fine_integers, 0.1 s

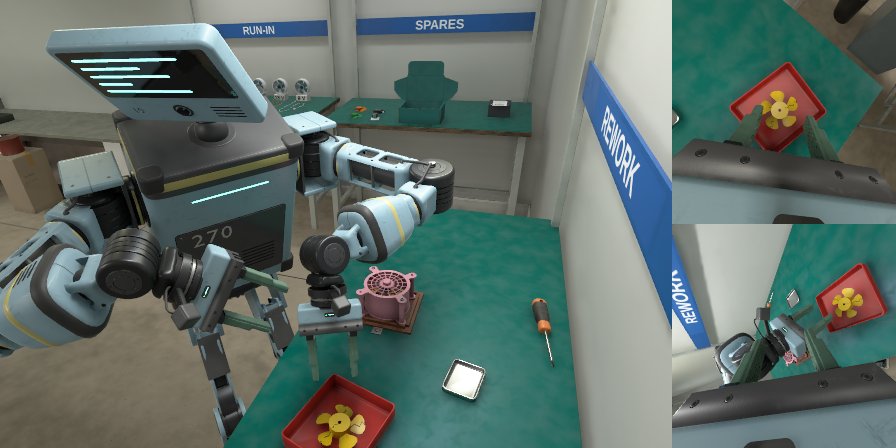R 492 -63 324, 21 79 -58, 10 -61 -79, 56. L 510 27 145, 41 -20 -89, -44 -90 0, 58. Base. Camera 1007 -221 751, -77 42 -49, 51 86 -6
49195,-6335,32374,-22027,-1,-2923,5606,51022,2703,14527,28761,-6744,6888,5750,0,0,0

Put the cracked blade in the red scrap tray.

49196,-6343,32339,-22035,4,-2922,5606,50601,2875,16583,28777,-6753,6836,5750,-12,22,3
